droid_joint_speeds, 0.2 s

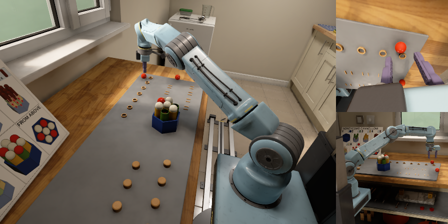R joints 28 63 -36 42 2 97 -105, 599 -440 73, 0 -1 -100, 40 -92 1, 44. Torso joints 430. Base. Camera 291 450 495, 15 -80 -59, -97 -24 8

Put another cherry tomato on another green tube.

[0.03, 0.06, 0.02, -0.03, 0.03, -0.05, 0.02, 0.39, 0.000, 0.000, 0.000, 0.00]
